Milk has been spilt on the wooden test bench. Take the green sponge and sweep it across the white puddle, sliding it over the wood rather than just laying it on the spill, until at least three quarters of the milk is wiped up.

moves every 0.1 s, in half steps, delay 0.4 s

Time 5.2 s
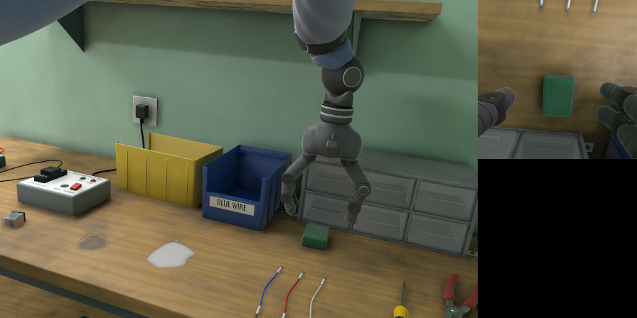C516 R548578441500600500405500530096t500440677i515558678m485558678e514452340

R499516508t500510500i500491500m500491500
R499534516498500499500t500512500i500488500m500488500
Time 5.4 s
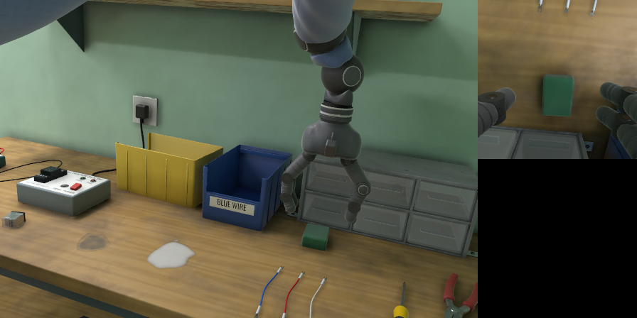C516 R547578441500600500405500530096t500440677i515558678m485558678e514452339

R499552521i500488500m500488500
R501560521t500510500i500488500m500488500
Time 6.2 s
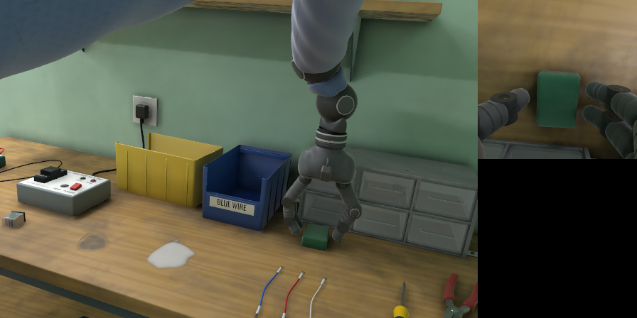C516 R549592446500600499404500529060t500458677i515540678m485540678e517461346

R495484496t500505498
R490472491t500505499
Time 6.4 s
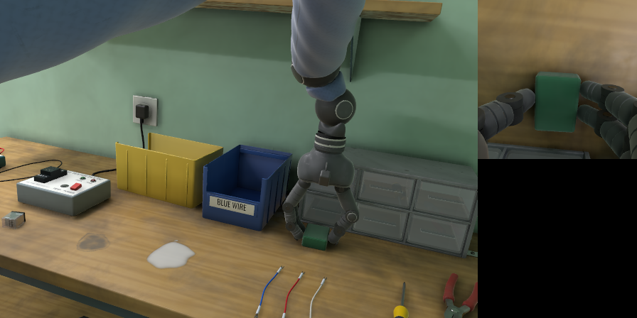C516 R548594446500600500404500529047t500464677i515533678m485533678e518463347

R481464475e493474477
R471464461
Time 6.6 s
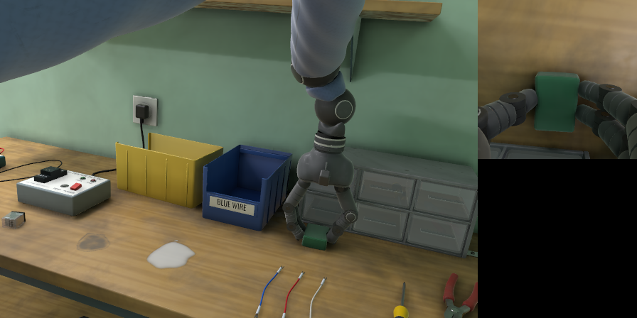C516 R548594446500600500404500529044t500466677i515532678m485532678e518463347

R470470456
R474484464i500497500m500497500
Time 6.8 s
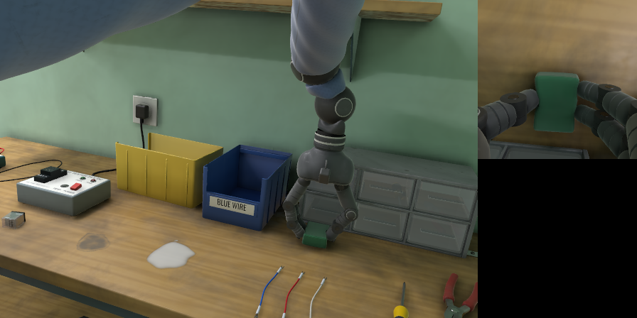C516 R548592446500600500404501529041t500468676i515531678m485531678e517462346

R483494480
hold
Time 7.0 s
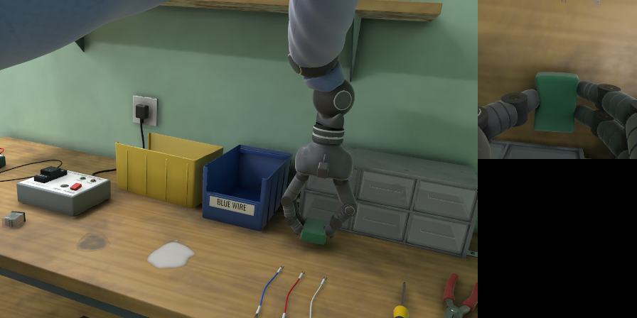C516 R546588442501600500404501529039t500469676i515530678m485530678e517458343

R497498501t500503500
hold
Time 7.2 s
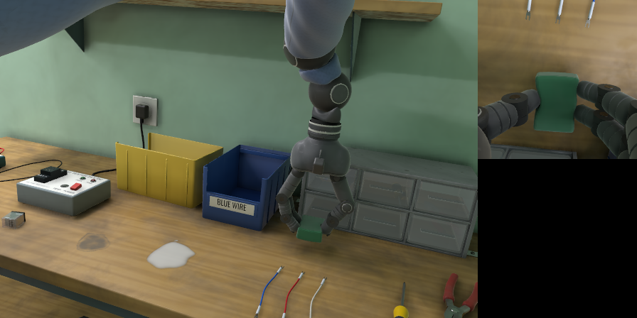C516 R543585437501600500404501529039t500469676i515530678m485530678e517455338

Ri500497499m500497499
Rt500503499
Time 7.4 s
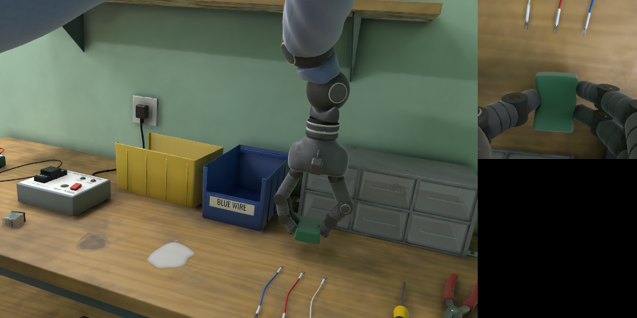C516 R541585436501600500404501529038t500469676i515529678m485529678e517454335

R486496498
R469496492
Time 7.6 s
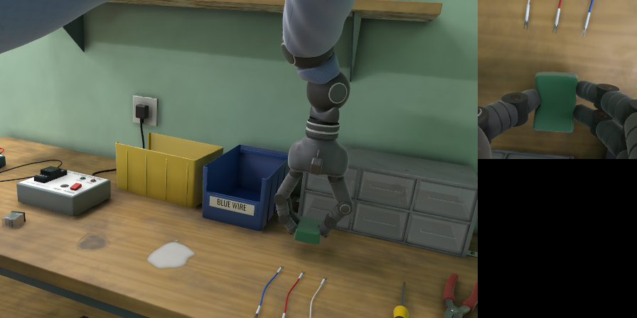C516 R542585436501600500404501529038t500469676i515529678m485529678e517454335

R444498486
R420498480e498488480
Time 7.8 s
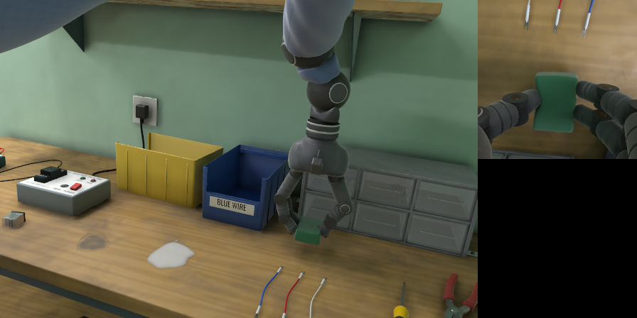C516 R542585436500600500404500529037t500470676i515529678m485529678e517454335

R405498475e496484480
R397498474e498488480
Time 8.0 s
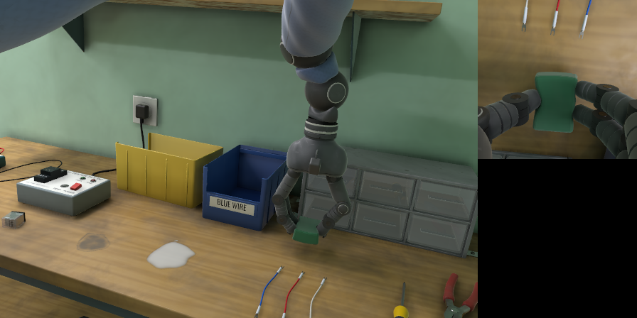C516 R540585435500600500404500529037t500470676i515529678m485529678e517454334

R396508476e502496488
R398520483e504506501
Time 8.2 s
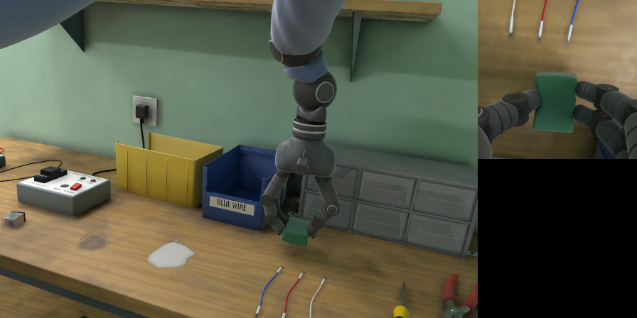C516 R533585433501600500404501529037t500470676i515529678m485529678e517453332

R412530492e506516515
R430538502e509524524
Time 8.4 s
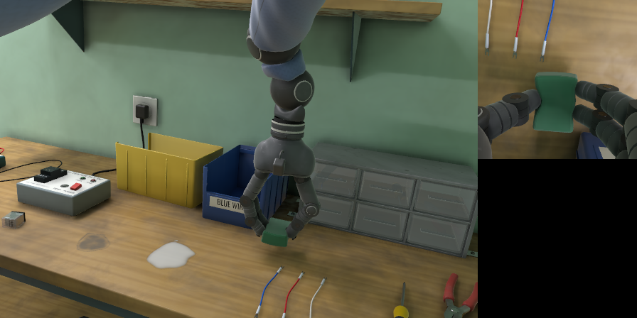C516 R522585430501600500404501529037t500470676i515529678m485529678e516450330

R444532509e506522527
R448518512e502514526
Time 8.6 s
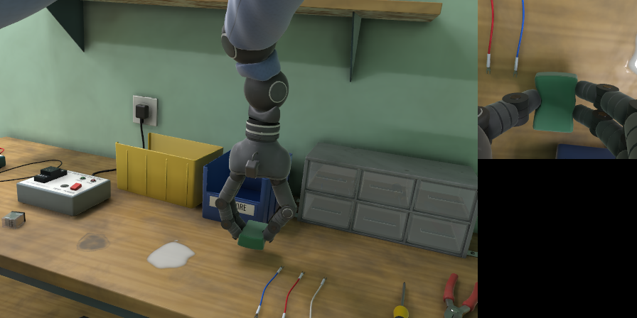C516 R511586427501600500404501529037t500470676i515529678m485529678e516449328

R444506511e498506525
R442500510e494504523
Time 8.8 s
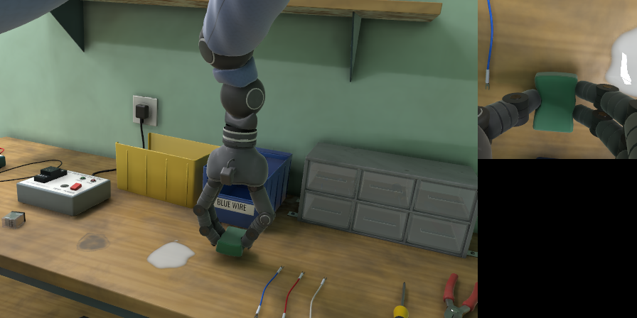C516 R502590426501600500404501529037t500470676i515529678m485529678e516450329

R442500510e494504523
R442498510e494504525
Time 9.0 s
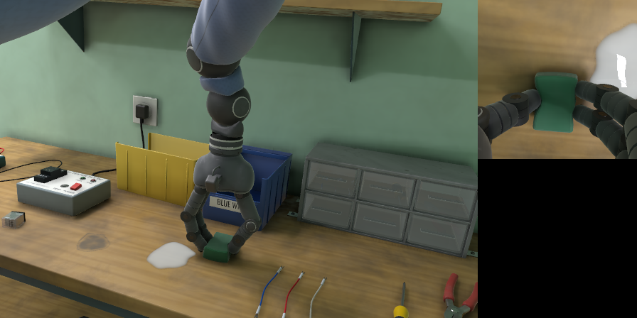C516 R497594427501600500404501530037t500470676i515528678m485529678e516452332

R442498510e492502525
R442500510
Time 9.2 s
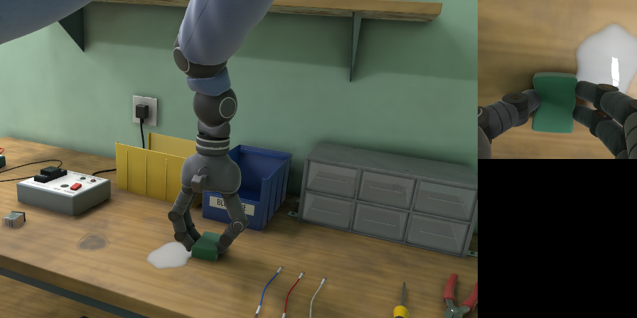C516 R491594428501600500404501530037t500470676i515528677m485528677e516452335

R443498507
R445498501
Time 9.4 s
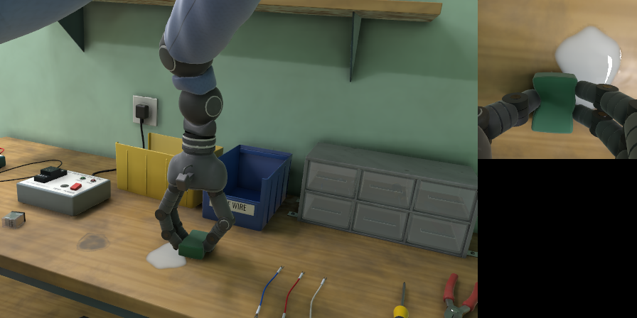C516 R484594429501600500404501529036t500470676i515528677m485528677e515452338

R456500486
R471500465e506496483
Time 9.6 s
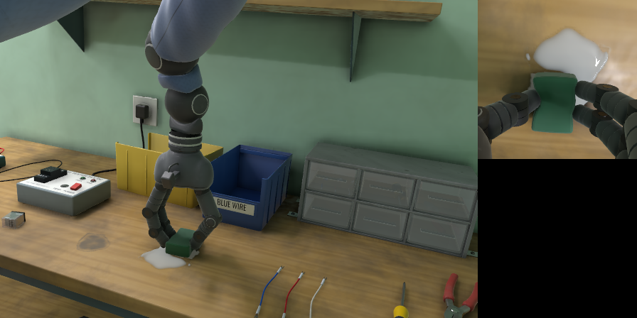C516 R478594430501600500404501529036t500470676i515528677m485528677e513452341

R487498451e509494467
R500498449t500503500e513498460
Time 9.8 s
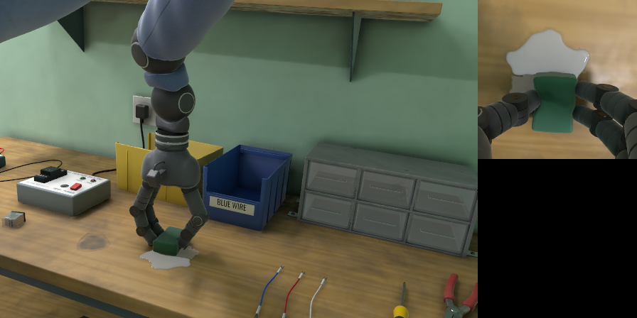C516 R472594430501600500404501529036t500470676i515528677m485528677e512452344

R519500460e516502459
R539500477
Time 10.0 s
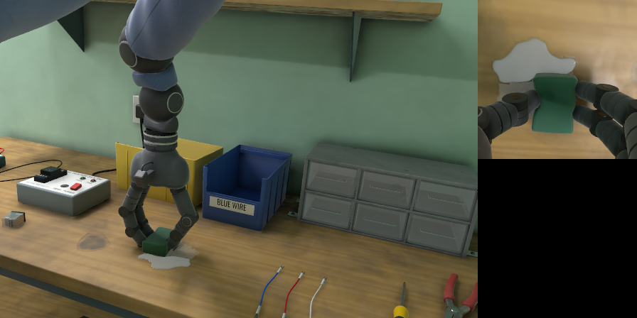C516 R468594428501600500404501529036t500470676i515528677m485528677e512452344

R551498487
R556498491t500503499
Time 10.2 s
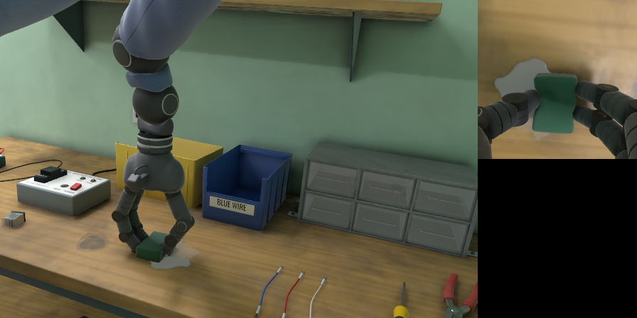C516 R467594422501600500404501529036t500470676i515528677m485528677e512450341

R554500490
R554500490e509504472
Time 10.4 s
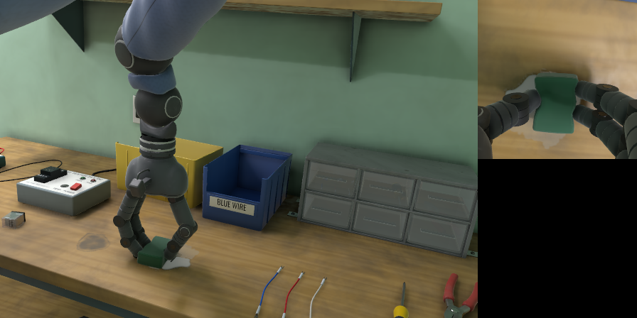C516 R471594418500600500404500529036t500470676i515528677m485528677e514450336

R551498492m500497500e508504475
R542498493e506504481
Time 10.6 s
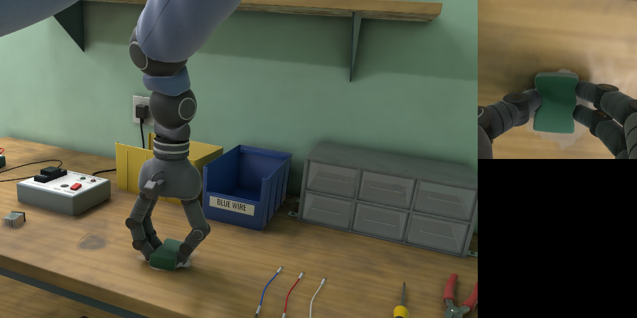C516 R477594417500600500404500529036t500470676i515528677m485528677e516451332

R529498495
R511498499i500497500
